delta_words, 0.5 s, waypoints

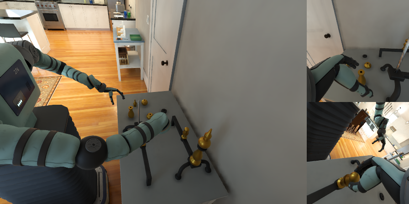R -17 617 452, 0 100 0, -68 1 74, 29, tips 12 18 104, 18 60 105, 4 61 105. L -198 601 716, 47 77 -44, -68 0 -73, 73, tips 13 3 105, 18 -82 106, 3 -82 106. Base. Camera 1552, 4 64 77, 100 -6 0

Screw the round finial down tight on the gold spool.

R down 1 cw 10 close 3t500498500i500497499m500494500 L right 0 tipaway 0 close 1t500500500i500500500m500500500
